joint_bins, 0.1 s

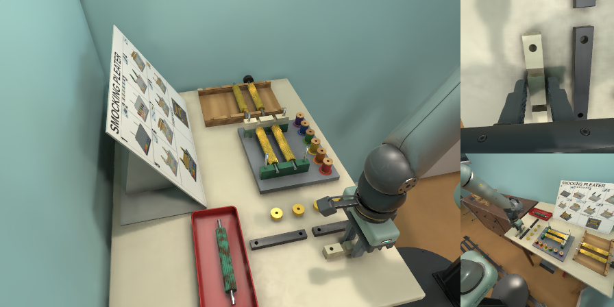R joints 6 26 8 124 -7 31 7, 453 6 22, 0 0 -100, -1 -100 0, 24. Torso joints 459. Camera 761 275 612, -15 -69 -71, -98 22 -1

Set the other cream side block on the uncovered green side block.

128 128 128 128 128 128 128 1 128
